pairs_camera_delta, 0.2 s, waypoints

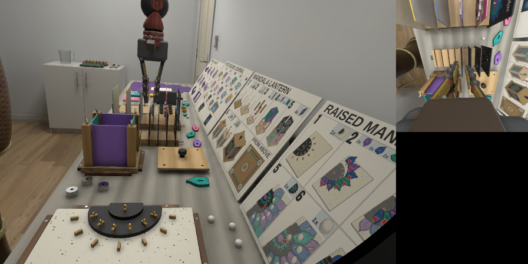R -157 -120 855, -10 94 33, 99 5 16, 16. Base. Camera 359, 9 -94 -34

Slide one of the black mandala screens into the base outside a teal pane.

position x=-1 y=+9 z=+4 rotation rx=+0.2 ry=+0.2 rz=-0.2 | base forward=+0 left=+0 turn_left=+0.0
